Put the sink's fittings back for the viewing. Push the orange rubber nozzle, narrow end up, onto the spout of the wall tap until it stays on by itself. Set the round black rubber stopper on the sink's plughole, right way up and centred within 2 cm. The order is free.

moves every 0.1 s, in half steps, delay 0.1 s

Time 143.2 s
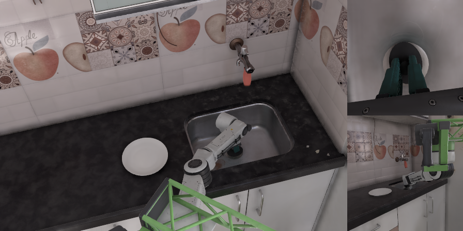C550 R545920553522597508535500406016e499844471

hold
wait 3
R502498500500500500532
hold
hold
hold
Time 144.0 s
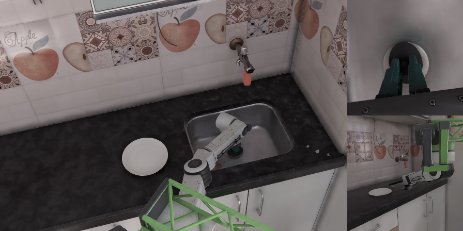C550 R545919553522597509535500406021e498844471

hold
hold
hold
hold
hold
R498480498
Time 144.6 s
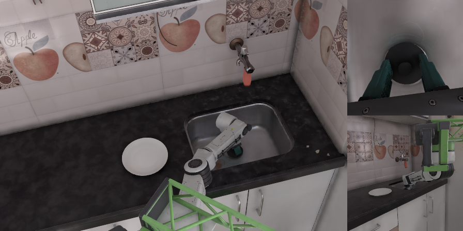C550 R545919553522597508535500406048e498844471

R496452498
R494418498
R494394498500500498500
R492378498
R490376496
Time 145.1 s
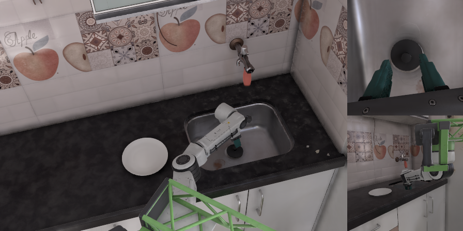C550 R544901553523597509535500407048e488839474

R492378496
R492382496
R494400496
R494426496
R498458498e502486502
